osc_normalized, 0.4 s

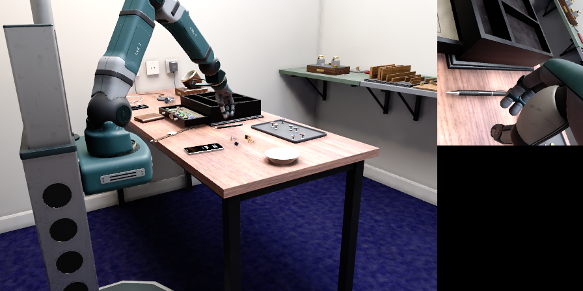R 551 296 70, 10 -11 -99, 75 66 0, 24, tips 15 27 124, 21 67 125, 4 67 125. Base. Camera -80 -1011 419, 39 87 -31, 91 -42 -3

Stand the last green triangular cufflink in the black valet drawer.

[0.461, -0.382, -0.002, 0.000, -0.014, -0.218, 0.49, 0.000, 0.000, 0.000, 0.000, 0.000, 0.000, 0.000, 0.000, 0.000, 0.000, 0.000, 0.000]
